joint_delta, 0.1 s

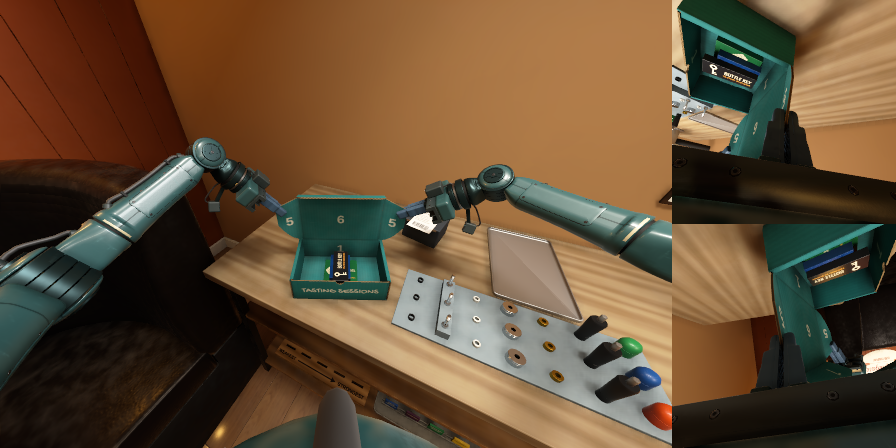R joints 81 49 -83 76 129 -50 -60, 608 -173 188, 31 76 -56, -93 36 -4, 2. L joints 71 34 -53 70 90 -78 -44, 616 149 190, 22 -58 -78, 95 31 4, 3. Torso joints 370. Base. Camera 117 0 513, 81 0 -59, 0 -100 0

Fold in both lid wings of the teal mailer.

R536545433612425631657502 L458543512595469570616501 B500500500
